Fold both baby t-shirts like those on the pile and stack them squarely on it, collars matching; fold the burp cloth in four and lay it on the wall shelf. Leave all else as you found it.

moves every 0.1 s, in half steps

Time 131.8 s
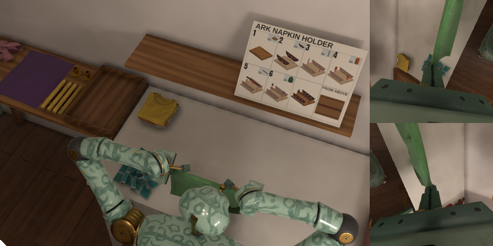C552 R556841437520585549532447579004e613807392 L484841469520585548468552421003e407812466

B451499500
L499498496502500500500 B450500500
B456500500
B468500500
B484500500
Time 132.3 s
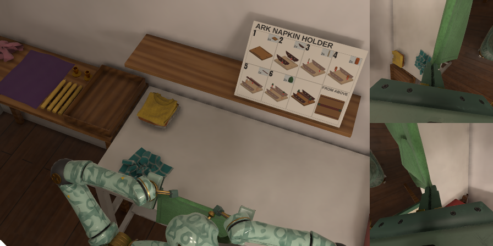C552 R546841413520584550532447578004e604807370 L474841444520584550468554422003e398811444

hold
hold
hold
hold
hold
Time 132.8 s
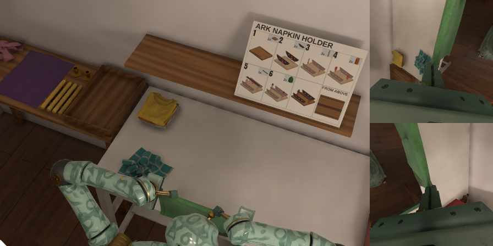C552 R546841413520585549532447578004e604807369 L474841445520585549468553422003e398811443

hold
hold
hold
hold
hold
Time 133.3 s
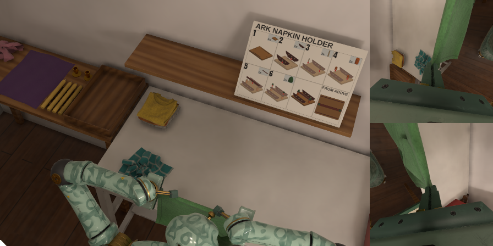C552 R546841414520585549532447578004e604807369 L474841445520585549468553422003e398811443

hold
hold
hold
hold
hold
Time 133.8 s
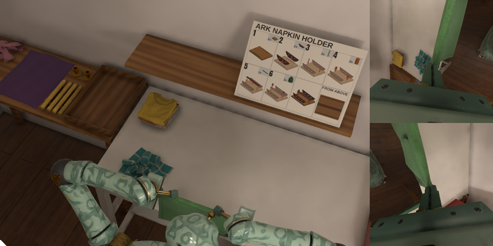C552 R546841414520585549532447578004e604807369 L474841445520585549468553422003e398811443

hold
hold
hold
hold
hold
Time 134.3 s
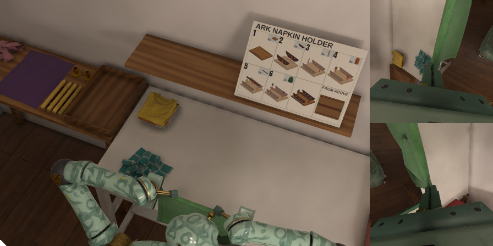C552 R546841414520585549532447578004e604807369 L474841445520585549468553422003e398811443

hold
hold
hold
hold
hold
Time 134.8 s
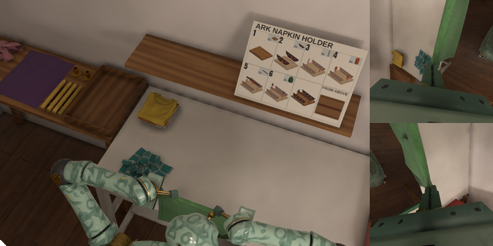C552 R546841414520585549532447578004e604807369 L474841445520585549468553422003e398811443

hold
hold
hold
hold
hold
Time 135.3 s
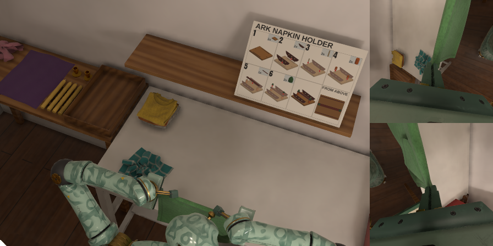C552 R546841414520585549532447578004e604807369 L474841445520585549468553422003e398811443

hold
hold
hold
hold
hold
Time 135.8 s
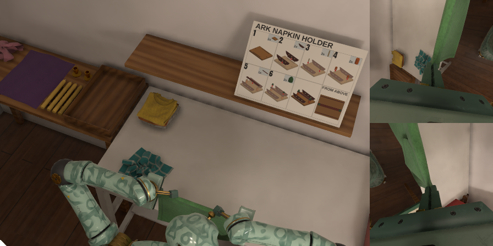C552 R546841414520585549532447578004e604807369 L474841445520585549468553422003e398811443

hold
R500506500 L498506500
R500514502498500500500 L498514500498500501500e503510513
R501522504496500501500 L500522500e509516523
R501530504496500501500 L501530502496500501500e512522528
R503534503495500503500 L503534505495500503500e511524531
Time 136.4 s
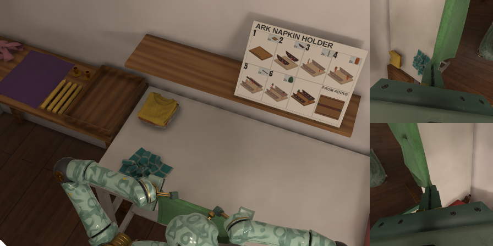C552 R546846415520586547532449580004e605808372 L474846445519586547468551420003e399815448

R501534504495500503500 L502532507495500503500
R503534505495500503500 L503532505495500503500
R503532505493500502500 L501532504493500502500
R503526505 L501526504
R501518504498500501500 L501518504496500501500
